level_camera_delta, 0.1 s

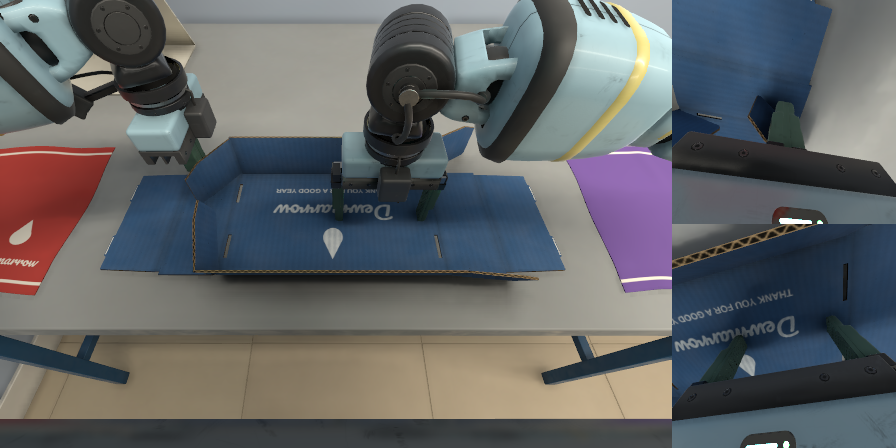R 63 349 258, 0 100 1, 100 0 -1, 105. L -195 332 312, 1 100 0, 0 0 100, 0. Base. Head 0 56. Camera 364, 0 83 56, 100 0 0

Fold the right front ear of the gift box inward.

R500509498499499500501 L520500484499500500501 B500500500
